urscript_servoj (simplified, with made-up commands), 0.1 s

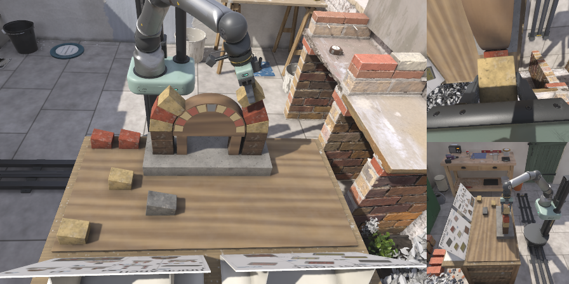R joints -19 37 20 58 5 75 123, 576 380 317, 0 35 -94, -100 0 0, 56. Torso joints 497. Base. Camera 1344 181 858, -71 9 -70, 6 100 7
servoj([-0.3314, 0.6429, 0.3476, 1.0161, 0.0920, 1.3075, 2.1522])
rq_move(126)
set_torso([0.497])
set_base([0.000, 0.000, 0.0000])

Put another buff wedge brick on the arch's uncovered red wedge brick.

servoj([-0.3262, 0.6390, 0.3481, 1.0318, 0.0959, 1.2922, 2.1485])
rq_move(148)
